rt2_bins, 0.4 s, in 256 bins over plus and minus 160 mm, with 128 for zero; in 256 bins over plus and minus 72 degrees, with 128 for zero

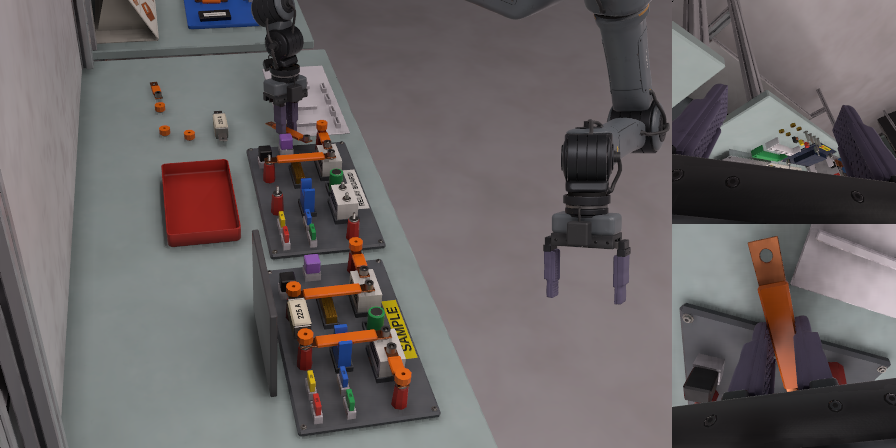R 195 -386 48, 9 15 -99, -99 7 -8, 22. L 363 506 237, 31 41 -86, -26 90 34, 94. Base. Camera 1332 897 1098, -57 -55 -61, -72 69 5

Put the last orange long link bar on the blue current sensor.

0 134 114 173 126 130 120 255 128 128 128 128 128 128 0 128 128 128
